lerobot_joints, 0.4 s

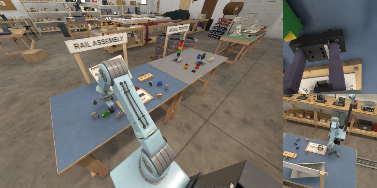R joints 1 41 3 100 -15 46 83, 587 16 901, -1 0 -100, 100 -2 -1, 35. Torso joints 528. Base. Camera 6 133 1522, 58 -46 -67, -62 -78 0
{"j1.pos": 0.6, "j2.pos": 40.9, "j3.pos": 3.4, "j4.pos": 100.2, "j5.pos": -14.9, "j6.pos": 45.7, "j7.pos": 83.3, "grip.pos": 49, "t1.pos": 527.8, "forward.pos": 0.0, "left.pos": 0.0, "turn_left.pos": 0.0}

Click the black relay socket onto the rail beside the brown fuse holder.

{"j1.pos": 3.5, "j2.pos": 35.2, "j3.pos": 5.8, "j4.pos": 98.7, "j5.pos": -18.7, "j6.pos": 54.4, "j7.pos": 71.1, "grip.pos": 1, "t1.pos": 527.8, "forward.pos": 0.0, "left.pos": 0.0, "turn_left.pos": 0.0}
